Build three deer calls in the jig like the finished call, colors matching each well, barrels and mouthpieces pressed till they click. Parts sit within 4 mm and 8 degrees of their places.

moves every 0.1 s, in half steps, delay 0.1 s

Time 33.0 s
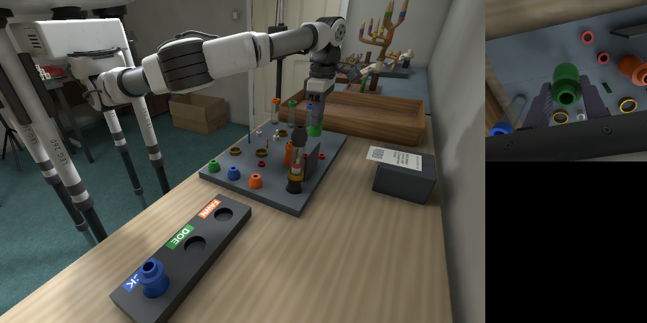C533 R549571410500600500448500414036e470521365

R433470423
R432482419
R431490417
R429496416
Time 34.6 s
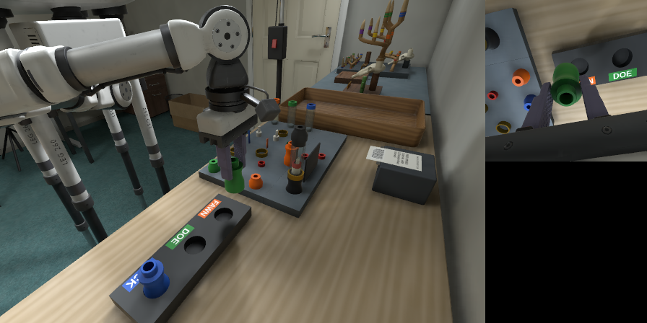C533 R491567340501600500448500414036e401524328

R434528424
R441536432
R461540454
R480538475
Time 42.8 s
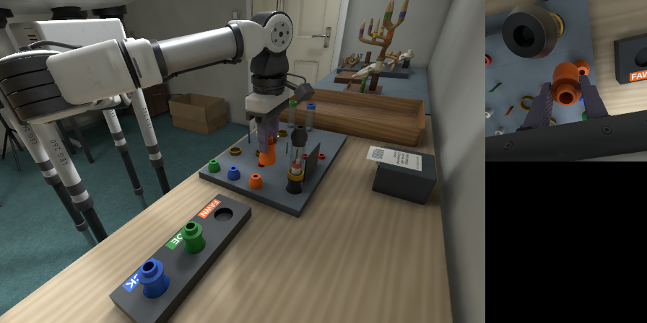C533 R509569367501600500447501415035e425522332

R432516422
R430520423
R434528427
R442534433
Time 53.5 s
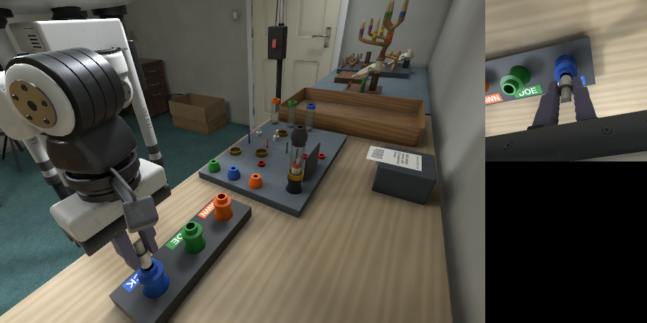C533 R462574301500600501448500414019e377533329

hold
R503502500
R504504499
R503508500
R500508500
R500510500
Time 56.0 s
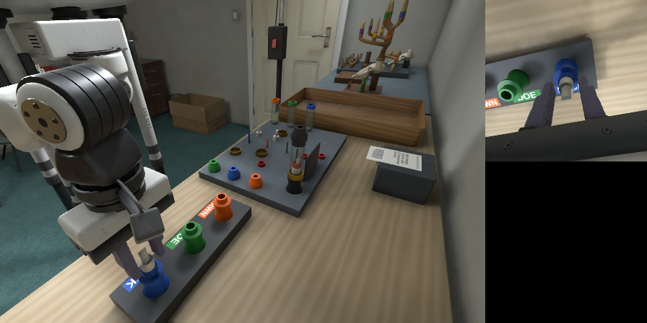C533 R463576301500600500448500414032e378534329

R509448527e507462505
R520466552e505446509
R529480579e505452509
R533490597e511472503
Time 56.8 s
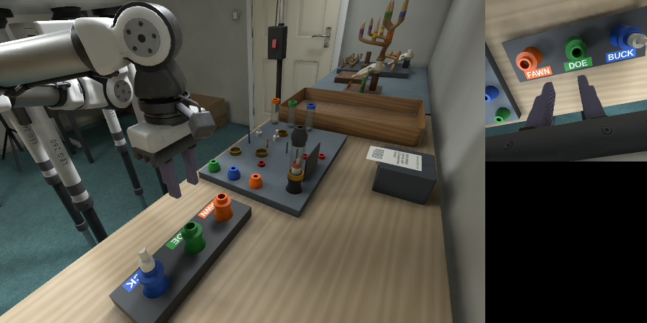C533 R473566331499600500448500415032e382521330

R536506602
R536506602
R537506601
R539508602e565498498
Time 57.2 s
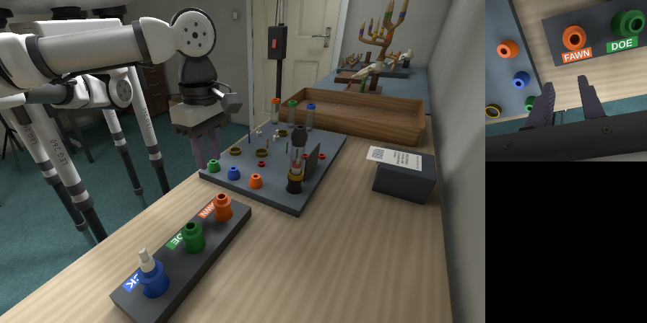C533 R480567353499600500447499415032e392518330

R537510604501502499500e572502499
R536508602e575494505
R537508601
R537508601
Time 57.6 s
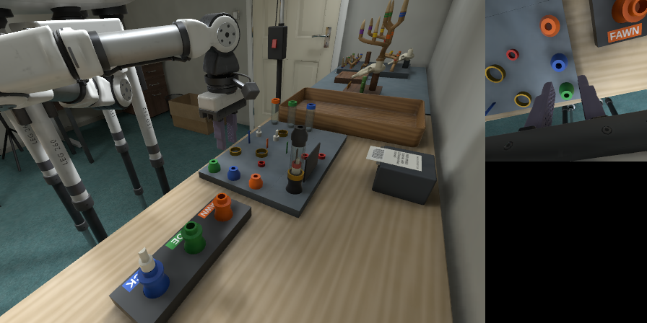C533 R488569375500600500446500416032e407517330

R536508602
R536510602
R537512601
R537512601500502500500e596504537
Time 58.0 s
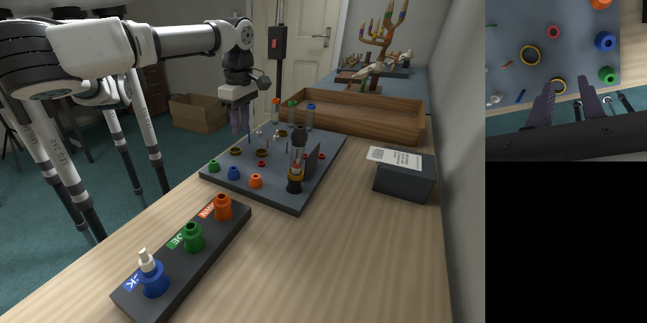C533 R495571398500600500447500416032e426513335

R536512602
R536514602
R537518601
R535522595
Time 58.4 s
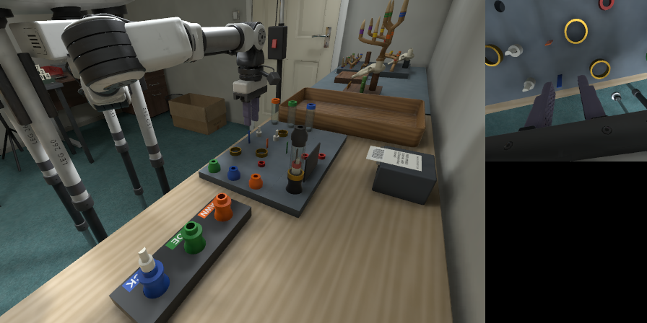C533 R503574420499600500446499416032e446513345

R531528585501500499500
R522534561
R513534532
R504522513
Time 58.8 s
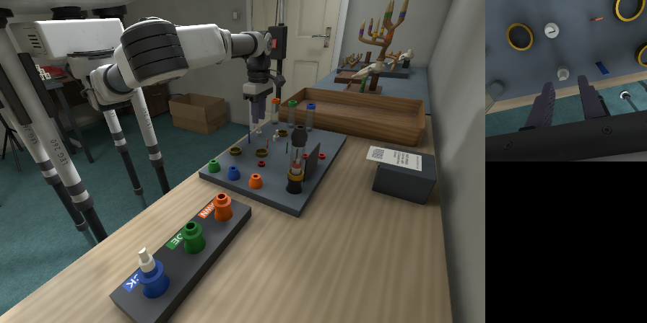C533 R508580435499600500446500416032e461515357

R501508504
hold
hold
R499526499
R499550499
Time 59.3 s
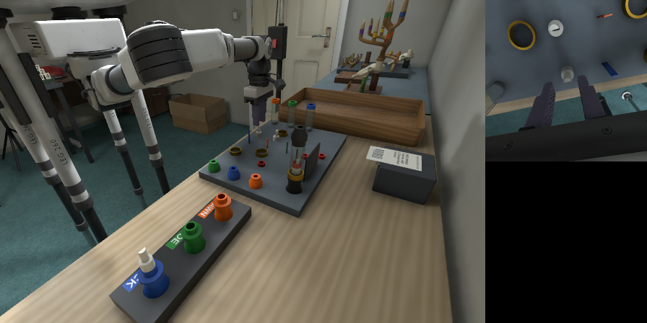C533 R509582436500600500446500416032e463516358

R499556499
R499546499
R500526500
hold
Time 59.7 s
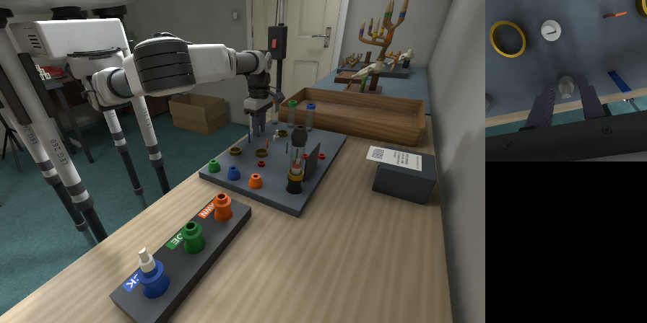C533 R508593436500600500446500416032e464521357

hold
R500500500500502500484
hold
hold
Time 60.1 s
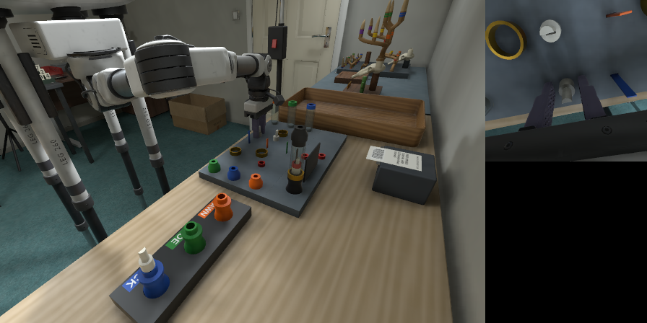C533 R508594436500600500445500416032e464522357

hold
hold
hold
R500502500500500500494
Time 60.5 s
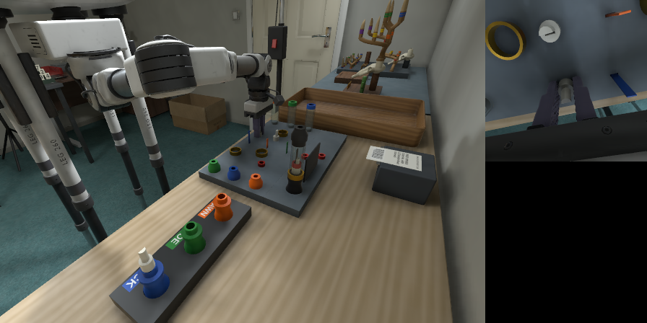C533 R508594436500600500445500417019e464522357

hold
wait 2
R500472500
R499444496
R493426477
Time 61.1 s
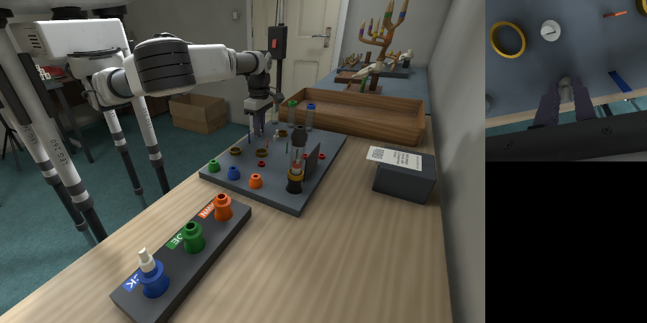C533 R508590436500600500445500416019e464521357

R485424454
R478434431500498500500
R472450415
R471464405
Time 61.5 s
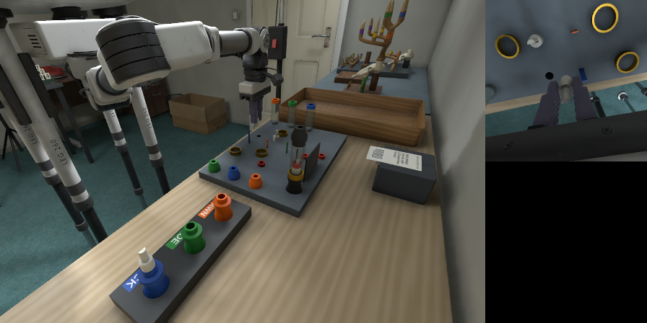C533 R505575425500600501446501416019e455514351

R470472401
R468480399
R467486398
R467490398e413506463
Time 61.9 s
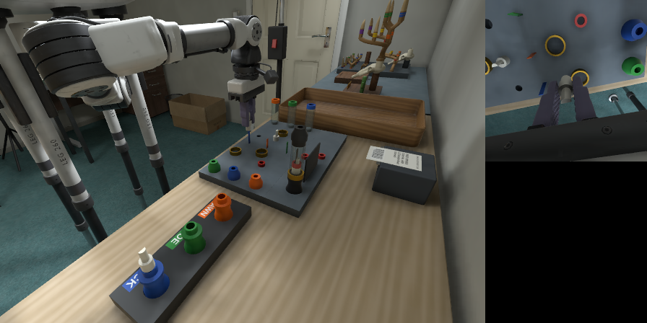C533 R499569403500600501446501416019e437514339

R468492396500498500500
R468492396
R467494398
R467494398499500501500
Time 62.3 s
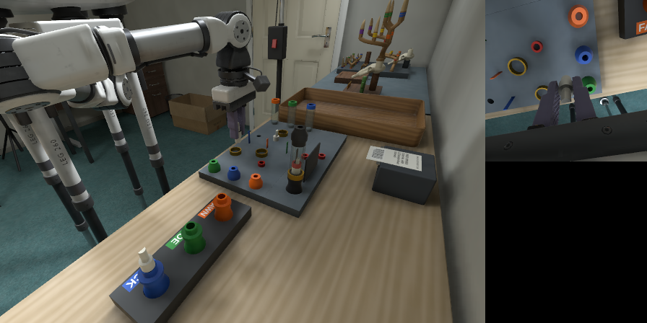C533 R492567381501600501447501415019e418517332

R468494396
R470494398
R467496398501498501500
R467498398
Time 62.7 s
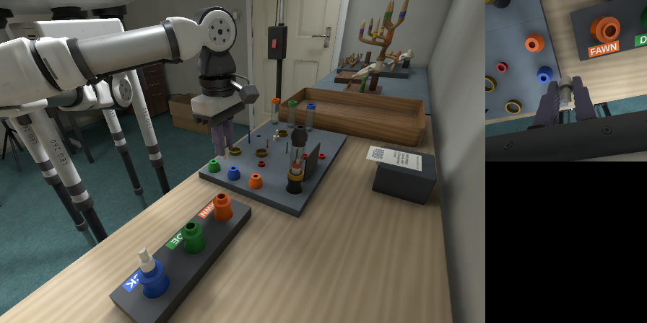C533 R486566359500600501447501415019e402521329

R468500396
R468502396
R468506399
R471516405e464508502
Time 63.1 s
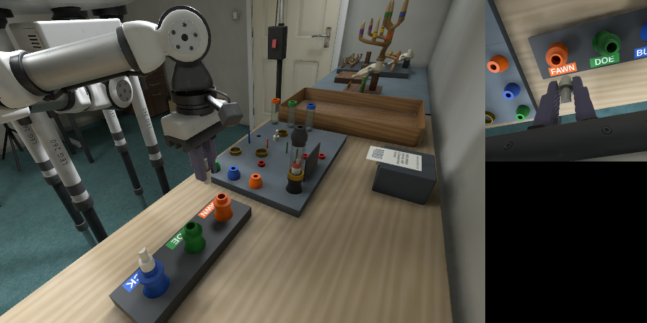C533 R479566336500600502447501415019e391525328

R473524414e474510502
R482532441
R490536468
R498524489
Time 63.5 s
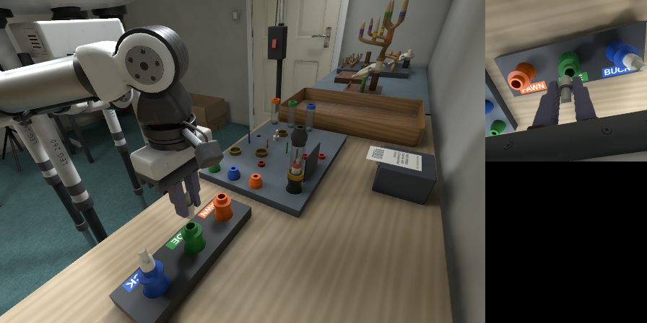C533 R474572321499600502447501415019e385528328

hold
hold
hold
R499502501
R499504501
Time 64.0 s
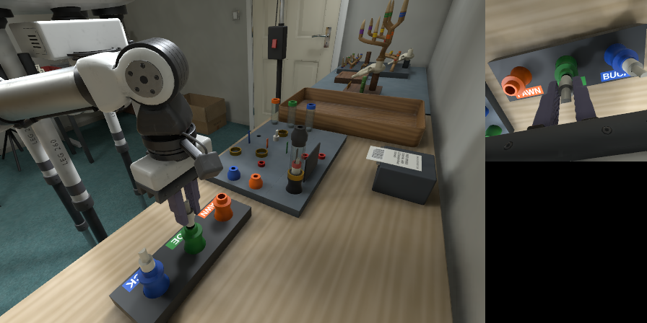C533 R474574320499600501447501415019e385529328

R499506501
R500508500
R500508500
R500510500
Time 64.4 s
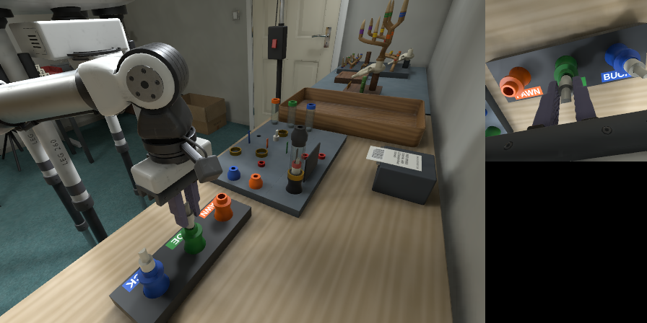C533 R474576320499600501447501415019e384530328

R500512500
R500512500
R500510500
R500510500
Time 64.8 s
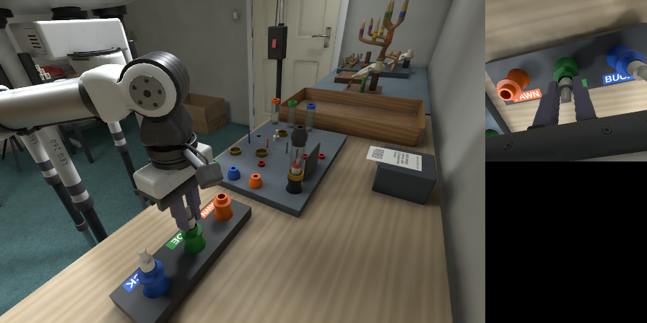C533 R474578320499600501447501415019e384531328

R500508500
R500506500
hold
hold
R500502500500498500514
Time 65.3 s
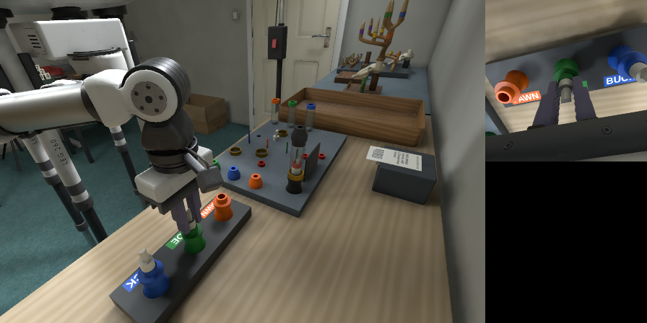C533 R474579320500600501447501415019e384532328

hold
hold
hold
hold
